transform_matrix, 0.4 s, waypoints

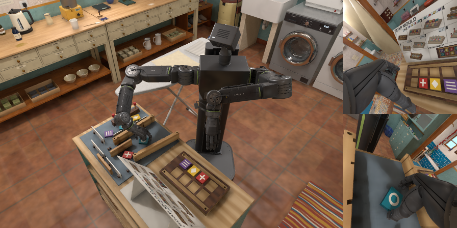R 317 -452 869, 0 0 -100, 1 100 0, 64, tips 12 1 105, 20 77 105, 5 77 106, -8 34 55, -18 33 50. L 488 -91 1093, 0 0 -100, -100 0 0, 81, tips 13 10 103, 18 -89 104, 3 -90 105, -11 -90 102, -24 -88 86. Base. Camera 1194 -193 1936, -72 -7 -70, -8 100 -2
right matrix: -1.000 0.011 -0.004 0.317 0.011 1.000 0.001 -0.452 0.004 0.001 -1.000 0.869; gripper: 0.064; thumb: 0.012 0.001 0.105; index: 0.020 0.077 0.105; middle: 0.005 0.077 0.106; ring: -0.008 0.034 0.055; little: -0.018 0.033 0.050
left matrix: 0.001 -1.000 -0.002 0.488 -1.000 -0.001 0.002 -0.091 -0.002 0.002 -1.000 1.093; gripper: 0.081; thumb: 0.013 0.010 0.103; index: 0.018 -0.089 0.104; middle: 0.003 -0.090 0.105; ring: -0.011 -0.090 0.102; little: -0.024 -0.088 0.086
base: 0.000 0.000 0.000

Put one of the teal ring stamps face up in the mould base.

right matrix: -1.000 0.004 0.001 0.316 0.004 1.000 0.000 -0.452 -0.001 0.000 -1.000 0.853; ring: -0.009 0.034 0.055
left matrix: 0.002 -1.000 -0.001 0.488 -1.000 -0.002 0.001 -0.092 -0.001 0.001 -1.000 1.093
base: 0.000 0.000 0.001
